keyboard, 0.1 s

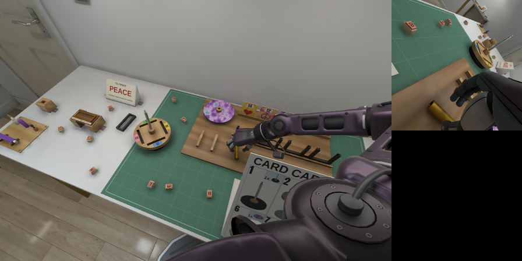R 160 578 335, 2 99 14, -99 0 11, 30, tips 13 18 104, 20 61 105, 6 61 105, -8 34 55, -18 33 50. Base. Head -26 54. Camera 1428, 0 81 59, 100 0 0

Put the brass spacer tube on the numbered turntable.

> f6 x1
